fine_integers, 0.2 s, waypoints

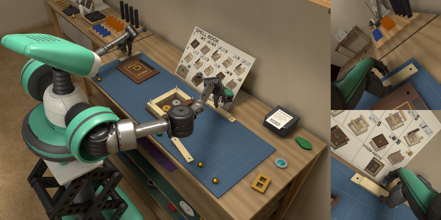R 719 -186 63, -1 -1 -100, 100 1 -1, 37, tips 15 21 124, 24 72 126, 7 72 126, -10 41 66, -21 39 60. L 623 515 52, 1 0 -100, 0 -100 0, 36, tips 15 -21 124, 24 -72 125, 7 -72 126, -10 -40 66, -21 -39 59. Base. Camera -193 -859 1081, 46 56 -70, 77 -63 0
71943,-18634,6299,-22102,-22299,149,3659,1474,2076,12438,2393,7244,12574,651,7226,12568,-960,4072,6552,-2092,3907,5962,62340,51512,5228,31395,9,88,3600,1490,-2137,12446,2363,-7242,12546,660,-7232,12561,-961,-4048,6567,-2091,-3934,5939,0,0,0

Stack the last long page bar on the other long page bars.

71921,-18565,5299,-22104,-22352,137,3678,1463,2087,12438,2319,7183,12573,653,7269,12571,-962,4071,6501,-2067,3910,5977,62308,51523,5254,31394,11,93,3605,1499,-2069,12450,2365,-7279,12548,662,-7227,12564,-963,-4047,6566,-2152,-3941,5882,-6,-6,0
